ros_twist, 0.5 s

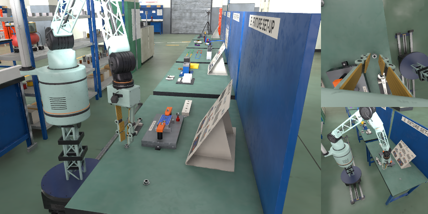R -586 -467 53, 0 0 -100, 52 85 0, 36. Base. Camera -1640 -615 586, 94 -1 -35, -1 -100 0

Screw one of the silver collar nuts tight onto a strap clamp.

twist: {linear: {x: 0.001, y: 0.001, z: -0.044}, angular: {x: 0.00, y: 0.00, z: 0.00}}
gripper: {position: 0.036}
cmd_vel: {linear: {x: 0.000, y: 0.000}, angular: {z: 0.000}}
